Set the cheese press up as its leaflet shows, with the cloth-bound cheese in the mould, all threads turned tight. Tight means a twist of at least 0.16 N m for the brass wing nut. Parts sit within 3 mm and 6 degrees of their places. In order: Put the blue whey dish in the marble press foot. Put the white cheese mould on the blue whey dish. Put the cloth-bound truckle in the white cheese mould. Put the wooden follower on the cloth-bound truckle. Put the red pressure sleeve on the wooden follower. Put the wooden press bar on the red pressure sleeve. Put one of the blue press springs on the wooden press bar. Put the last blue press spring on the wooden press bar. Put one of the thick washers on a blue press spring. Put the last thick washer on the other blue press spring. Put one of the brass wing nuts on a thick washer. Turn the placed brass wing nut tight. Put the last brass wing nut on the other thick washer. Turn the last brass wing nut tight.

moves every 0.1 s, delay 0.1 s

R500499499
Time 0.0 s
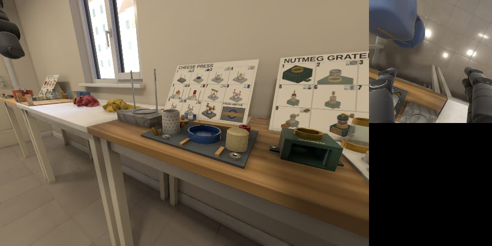C516 R422485303500600500402500522152t500408677i515590678m485590678e529443283 E513516

R500498499
R500496499e500497501
R500492499e500493501
R500489499e500490501
R500486499e500487501
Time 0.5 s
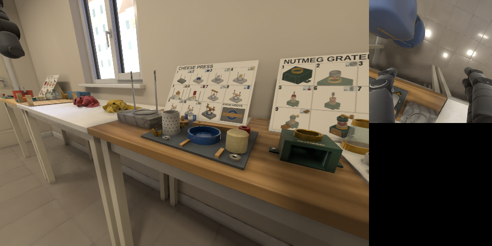C516 R422485303500600500402500522152t500408677i515590678m485590678e529443283 E513516

R500483499e500484501
R500479499e500481501
R500477499e500480501
R500474499e501479501
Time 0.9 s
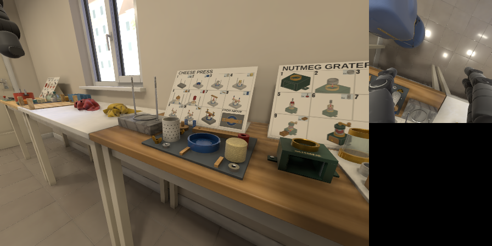C516 R422484303500600500402500522152t500408677i515590678m485590678e529443283 E513516

R500474498e501479501
R500476499e501479502
R500477499e500479502
R500478499e500479501
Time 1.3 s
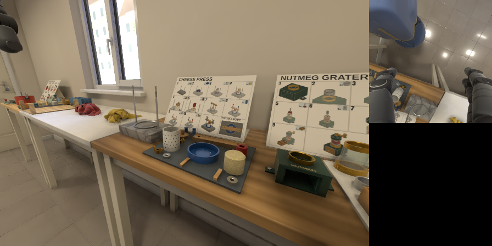C516 R422483303500600500402500522152t500408677i515590678m485590678e530443283 E513516

R500478499e500479501
R500478499e500479501
R500478499e500479501
R500477498e500479501
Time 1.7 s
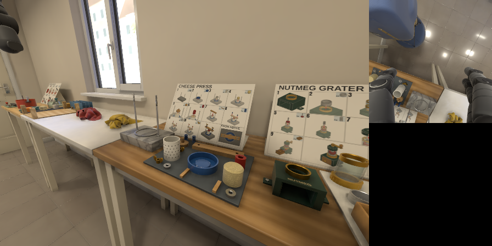C516 R422483303500600500402500522152t500408677i515590678m485590678e530443283 E513516

R500478498e500479501
R500478499e500479501
R500479499e500480501
R500479499e500480502
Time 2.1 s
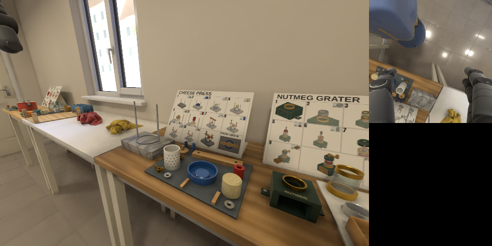C516 R422483303500600500402500522152t500408677i515590678m485590678e530443283 E513516

R500477499e500479502
R499477499e500478501
R500477499e500479501
R500478498e500480501
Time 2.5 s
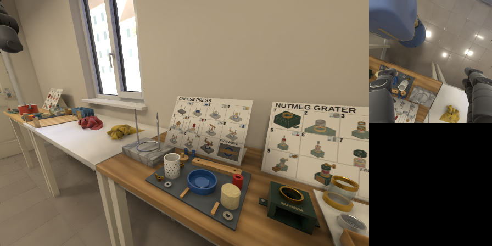C516 R422483303500600500402500522152t500408677i515590678m485590678e529443283 E513516

R500478499e501480501
R500479499e500480501
R500479499e500480501
R500479498e500480501
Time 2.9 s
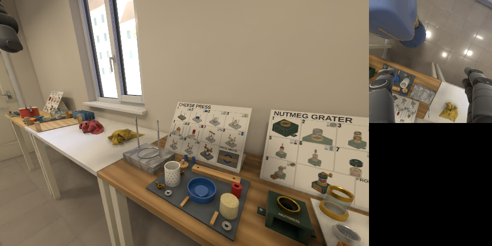C516 R422483303500600500402500522152t500408677i515590678m485590678e529443283 E513516

R500479498e500480502
R500478499e500480502
R500478499e500480501
R500479499e500480501
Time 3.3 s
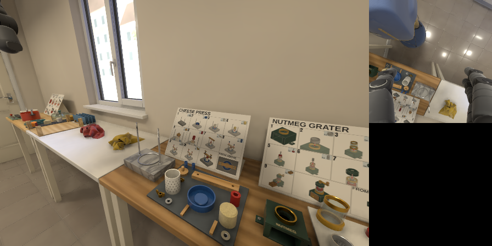C516 R422483303500600500402500522152t500408677i515590678m485590678e530443283 E513516

R500479498e500480501
R500478499e500480501
R500479499e500480501
R500478499e500480502
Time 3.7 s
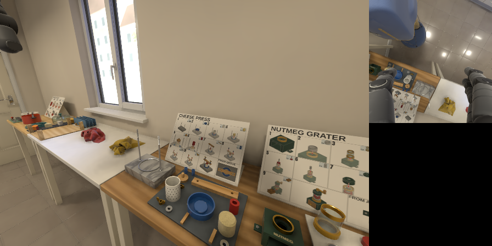C516 R422483303500600500402500522152t500408677i515590678m485590678e529443283 E513516

R500478498e500480502
R500478498e500480501
R500479498e500480501
R500478499e500480501
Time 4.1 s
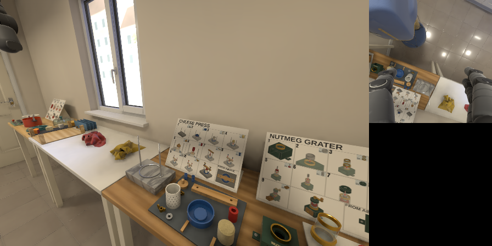C516 R422483303500600500402500522152t500408677i515590678m485590678e530443283 E513516

R500479499e500480502
R500479499e500480502
R500479498e500480501
R500479498e500480501
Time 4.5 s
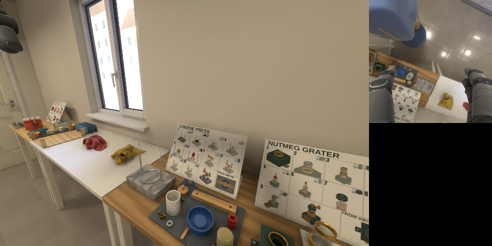C516 R422483303500600500402500522152t500408677i515590678m485590678e530443283 E513516

R500481498e499480501
R500485499e499481501
R499489499e499486501
R499492499e500492502
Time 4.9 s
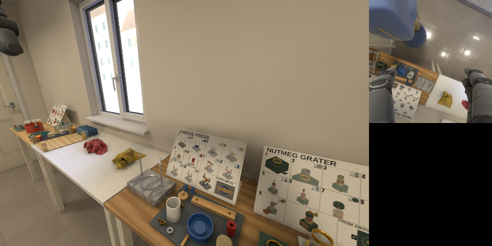C516 R422484303500600500402500522152t500408677i515590678m485590678e529443283 E513516

R500495499
hold
hold
R500498498
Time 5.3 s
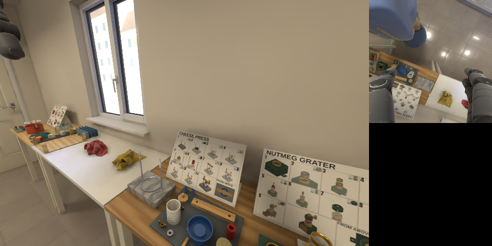C516 R422485303500600500402500522152t500408677i515590678m485590678e529443283 E513516

hold
hold
B500503499
B499510497
B497519494
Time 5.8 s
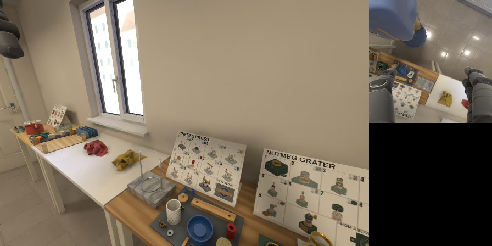C516 R422485303500600500402500522152t500408677i515590678m485590678e529443283 E513516

B496529492
B495538489
B494547487
B494554485
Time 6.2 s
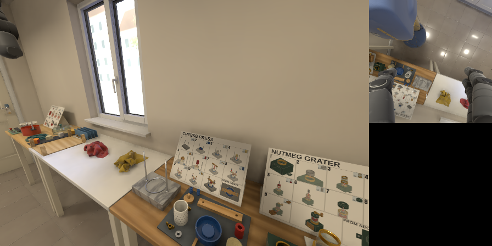C516 R422485303500600500402500522152t500408677i515590678m485590678e530443283 E513516

B493560483
B493564481
B492567480
B492569480
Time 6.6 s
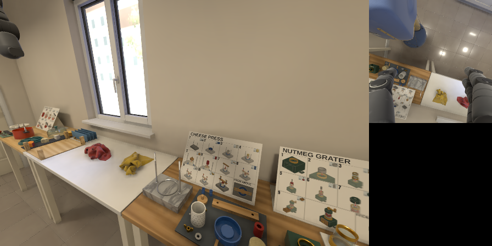C516 R422485303500600500402500522152t500408677i515590678m485590678e532443283 E513516

B492570481
B492568481
B492565481
B493561482
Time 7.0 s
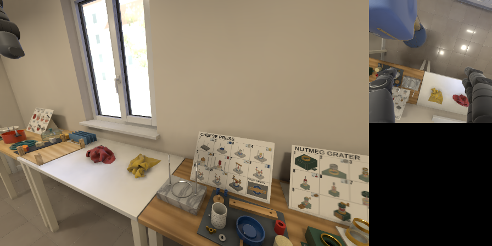C516 R422485303500600500402500522152t500408677i515590678m485590678e532443283 E513516

B494556484
B494548487
B495540489
B496531491
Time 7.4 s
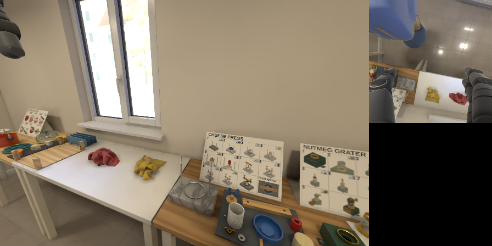C516 R422485303500600500402500522152t500408677i515590678m485590678e532443283 E513516

B497522493
B499512497
hold
hold
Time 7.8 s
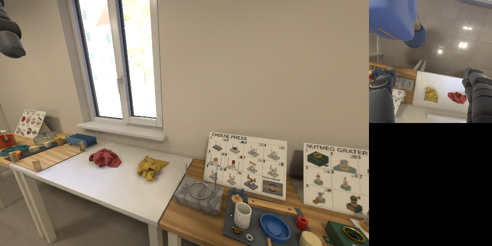C516 R423485303500600500402500522152t500408677i515590678m485590678e531443283 E513516

hold
hold
hold
hold
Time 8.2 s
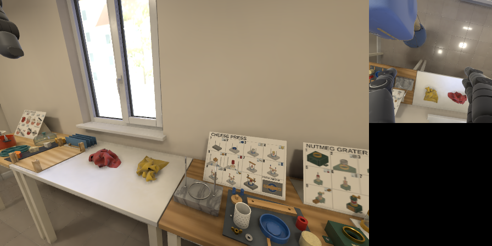C516 R422485303500600500402500522152t500408677i515590678m485590678e529443283 E513516

hold
hold
E494509
E476532
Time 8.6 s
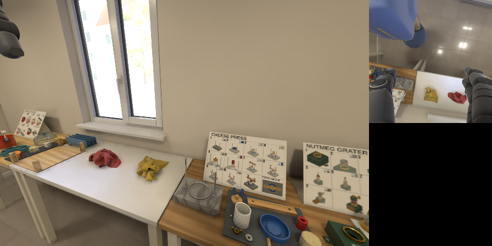C516 R422485303500600500402500522152t500408677i515590678m485590678e529443283 E513517

E454563
E437586
E434590
E448571
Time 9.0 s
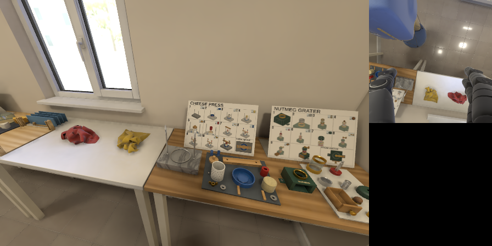C531 R409478288500600500400500504152t500408677i515590678m485590678e518437288 E502531

hold
hold
hold
hold
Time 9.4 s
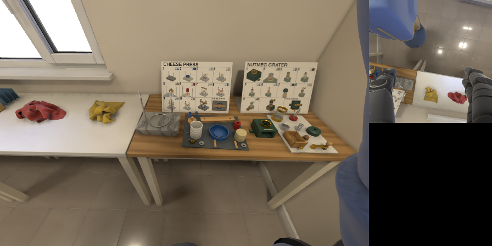C542 R401474277500600500400500490152t500408677i515590678m485590678e509432292 E494542

hold
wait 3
R501499498500501500500
R503500499499503499500
R506500499498505498500
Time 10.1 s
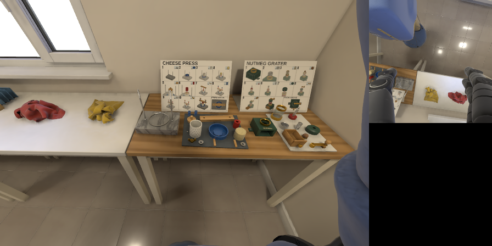C542 R401474277500600500400500491152t500408677i515590678m485590678e509432292 E494542

R508500500497507498500
R510500500496510497500
R512500500495512497500e513498507
R513499500494514496500e516497507
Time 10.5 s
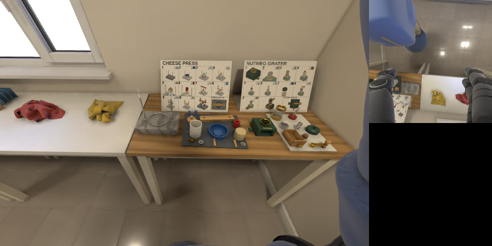C542 R405474277504600495400504503152t500408677i515590678m485590678e512432294 E494542

R514499500493516496500e518498509
R514501501493518495500e519499511
R514501503492521494500e521499512
R514501503491523494500e523499513
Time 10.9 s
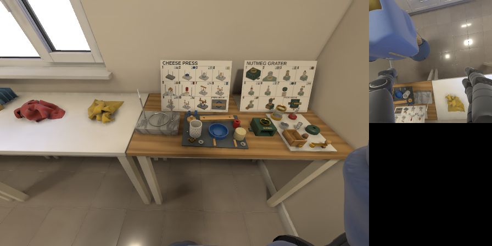C542 R410474278508598483404512527152t500408677i515590678m485590678e519430297 E494542

R514501504491525494500e526499513
R513502505491526494500e527499513
R511503507491528494500e529500514
R510505511490530493500e531501514
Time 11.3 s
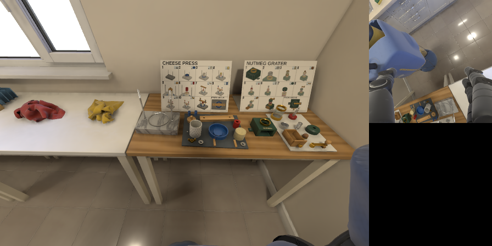C542 R416476280508594467422526557152t500408677i515590678m485590678e529430302 E494542

R509507514490532492500e534501514
R508508518490533492500e535501514
R507510521490534492500e536503512
R506513525491535492500e538503512
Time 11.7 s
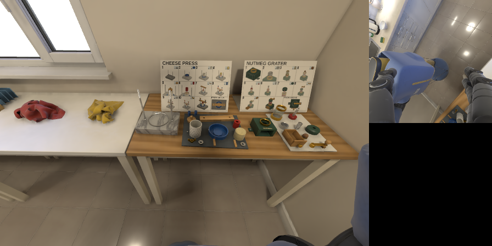C542 R420479286499587451460544580152t500408677i515590678m485590678e542431308 E494542

R506517530491536492500
R508521534492537491500
R510525538492538490500e540506509
R512529541493538490500e541508510
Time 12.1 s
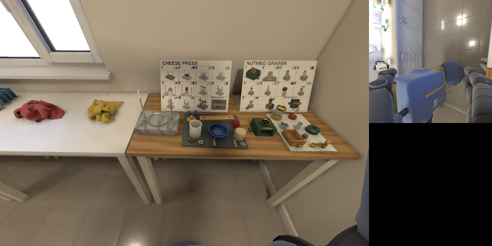C542 R422487300483581444512558581152t500408677i515590678m485590678e558433313 E494542

R516533545493538490500e541509509
R521537548494538489500e540508506
R526541549495538489500e540509505
R531544549496537488500e539510504
